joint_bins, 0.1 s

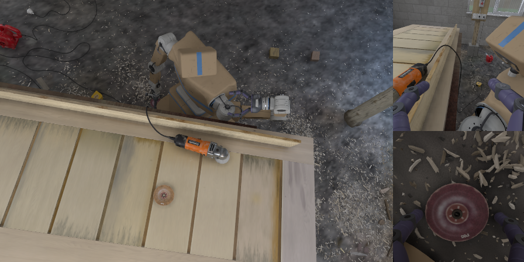R joints 29 18 -100 28 -7 -10 -127, 165 -330 14, 2 -2 -100, -67 -74 0, 111, tips 0 -63 146, 0 64 146. L joints 109 142 -17 114 2 85 -99, 131 317 999, 69 -66 -30, -66 -74 11, 92, tips 0 55 146, 0 -54 147. Torso joints 92. Camera 747 646 2216, -30 -24 -93, -79 60 10

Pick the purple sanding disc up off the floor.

128 128 128 128 128 128 128 188 128 132 129 128 121 130 128 128 128 128 128 128 128 186 128 128 128 128 128 128 128
